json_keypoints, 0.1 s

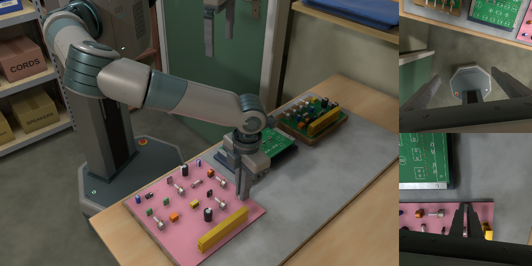R 705 -348 35, 0 0 -100, 86 -52 0, 8. L 471 -2 264, 0 0 -100, 0 -100 0, 128. Base. Camera 910 -940 753, -37 67 -64, 88 47 -2
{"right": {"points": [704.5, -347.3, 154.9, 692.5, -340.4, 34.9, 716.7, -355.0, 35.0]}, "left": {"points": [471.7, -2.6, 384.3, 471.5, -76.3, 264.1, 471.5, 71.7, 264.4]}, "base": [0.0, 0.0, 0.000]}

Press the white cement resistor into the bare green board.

{"right": {"points": [704.6, -347.8, 164.1, 696.2, -343.0, 44.1, 713.3, -353.3, 44.1]}, "left": {"points": [472.3, -2.8, 384.0, 472.2, -76.5, 263.8, 472.1, 71.5, 264.2]}, "base": [0.1, 0.0, 0.000]}
